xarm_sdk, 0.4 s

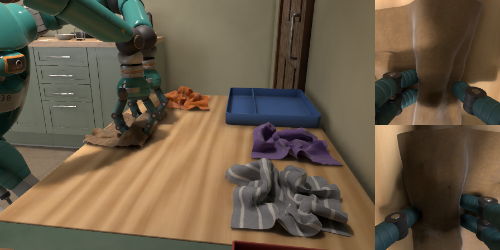R 554 -71 26, 2 0 -100, -100 0 -2, 42, tips 0 -29 145, 12 31 146, -12 31 146. L 554 53 26, 1 1 -100, 100 0 1, 34, tips 0 25 145, 12 -26 146, -12 -27 146. Base. Camera 824 -862 318, -15 93 -32, 99 16 -1
right.set_servo_cartesian([554.1, -70.8, 25.6, -179.1, 0.0, -89.9])
right.set_gripper_position(285)
right.move_thumb(0.0, -28.6, 144.6)
right.move_index(11.5, 30.9, 145.8)
right.move_middle(-11.5, 30.6, 145.9)
left.set_servo_cartesian([554.3, 52.9, 26.3, 179.2, -0.5, 89.9])
left.set_gripper_position(229)
left.move_thumb(0.0, 24.7, 144.6)
left.move_index(11.5, -26.0, 146.2)
left.move_middle(-11.5, -26.7, 146.0)
base.move(0.0, 0.0, 0.0)

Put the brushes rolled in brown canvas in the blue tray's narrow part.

right.set_servo_cartesian([554.8, -70.6, 41.1, -178.1, 0.1, -89.9])
right.set_gripper_position(179)
right.move_thumb(0.0, -19.9, 143.0)
right.move_index(11.5, 22.7, 145.2)
right.move_middle(-11.5, 22.4, 145.0)
left.set_servo_cartesian([554.6, 52.8, 41.2, 178.0, -0.4, 89.9])
left.set_gripper_position(141)
left.move_thumb(0.0, 17.6, 143.1)
left.move_index(11.5, -20.0, 144.7)
left.move_middle(-11.5, -19.2, 144.5)
base.move(-0.1, 0.0, 0.0)
